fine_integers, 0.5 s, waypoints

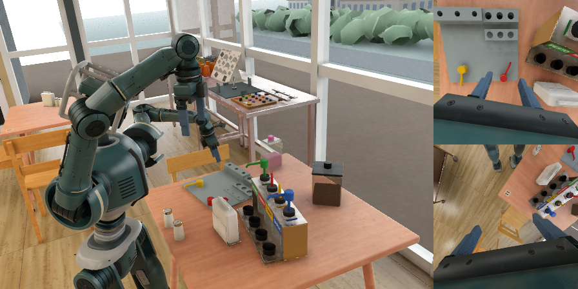R 406 -94 1466, 0 0 -100, 0 100 0, 110. L 237 530 1067, 18 13 -97, 58 -81 0, 55. Base. Camera 788 -996 1804, -31 87 -38, 95 30 -8
40586,-9376,146634,8,31410,18,11000,23684,52998,106700,-29081,-9300,-3339,5544,0,0,0

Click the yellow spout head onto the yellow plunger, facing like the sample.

40582,-9373,146634,5,31410,7,11000,11115,62991,96273,-27851,-11531,-3688,5544,-19,3,1
